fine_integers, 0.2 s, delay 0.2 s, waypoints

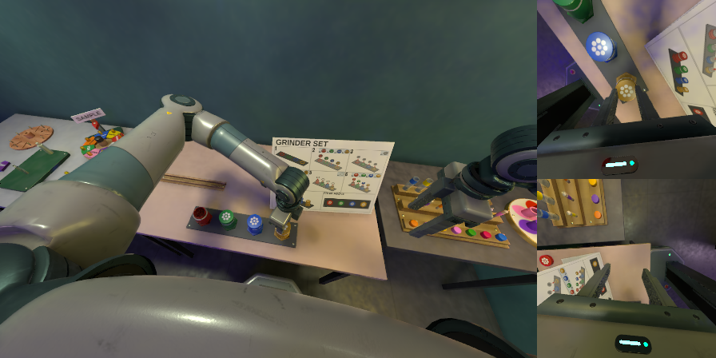R 383 -352 1052, 0 0 -100, -98 21 0, 74. L 366 -1 896, 0 0 -100, 93 -38 0, 40. Base. Head 10 55. Camera 126 10 1517, 56 10 -82, 17 -98 0
38286,-35218,105168,19724,-24439,-40,7432,36591,-143,89579,-26044,-17549,7,4040,0,0,0,1745,9591

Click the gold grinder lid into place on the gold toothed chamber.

38333,-35189,105156,19880,-24279,-71,7432,36566,-59,88912,-26027,-17598,-1,2420,-29,-41,-1,1782,9591
